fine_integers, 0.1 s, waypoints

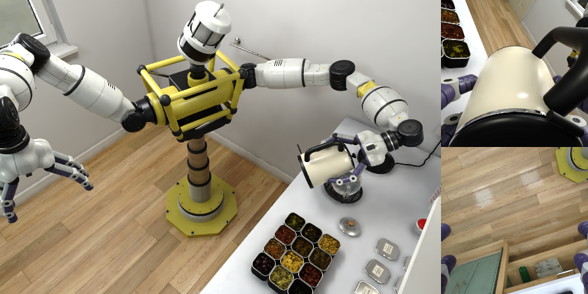R 448 -753 376, 0 0 -100, 0 100 0, 202, tips 29 -117 235, 29 116 235, -29 116 235, -29 -116 235. L 742 264 206, -42 -74 -53, -86 14 49, 116, tips 30 71 235, 29 -71 234, -29 -70 234, -29 74 234. Camera 1221 -571 1196, -59 36 -72, 52 85 0
44848,-75333,37566,-4,-31410,1,20170,2947,-11660,23465,2948,11637,23472,-2948,11637,23472,-2948,-11637,23472,74226,26385,20558,15834,-14324,2588,11634,3020,7133,23460,2948,-7061,23425,-2948,-7050,23418,-2948,7398,23432

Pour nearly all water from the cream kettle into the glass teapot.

44790,-75372,37567,-5,-31413,-5,20170,2947,-11659,23465,2948,11634,23473,-2948,11634,23473,-2948,-11634,23473,73853,25752,21520,17014,-15229,2309,10171,2986,3871,22981,2948,-2049,22433,-2948,-2040,22427,-2948,2325,22551
